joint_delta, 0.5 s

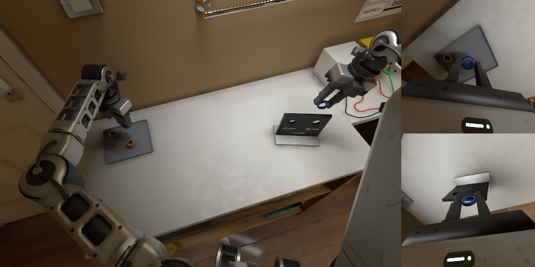R joints 109 8 -126 41 -35 80 14, 594 -75 165, -4 30 -95, 14 -94 -30, 32. L joints 94 71 -95 64 -88 89 -23, 455 550 87, 2 -1 -100, -27 -96 0, 32. Torso joints 297. Base. Camera 84 174 690, 52 15 -84, 22 -98 -4

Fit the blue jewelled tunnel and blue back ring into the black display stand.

R500500500499500500500468 L469641539732555310440490 B500500500
